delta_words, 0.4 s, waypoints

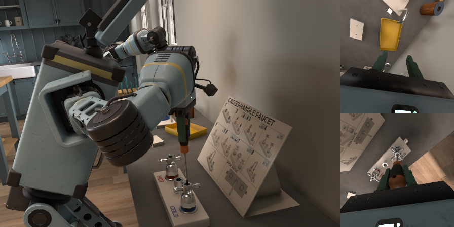R 17 302 787, -1 100 -1, -30 -1 -95, 33. L -12 254 1501, 27 95 14, 77 -30 57, 50. Base. Camera 570, -2 29 96, 100 7 0

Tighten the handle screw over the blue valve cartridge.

R near 1 tipaway 1 ccw 54 tipleft 1 close 33 L right 0 B500500500
